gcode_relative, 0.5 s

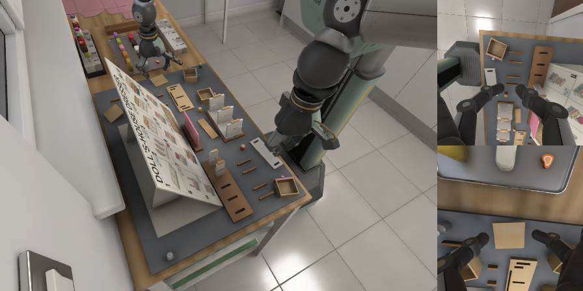R 587 -329 844, 0 -1 -100, -98 -21 0, 63, tips 0 -41 139, 23 103 129, 0 40 141, -23 103 129. L 445 276 1011, 0 0 -100, 100 2 0, 16, tips 0 17 145, 23 -103 129, 0 -16 147, -23 -103 129. Base. Camera 747 492 1471, -29 -51 -81, -89 44 5

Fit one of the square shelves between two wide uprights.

T1 G91 G1 X0.0 Y1.7 Z-0.1
T2 G91 G1 X0.0 Y0.0 Z0.0 A0.0 B0.0 C0.0 S15.8
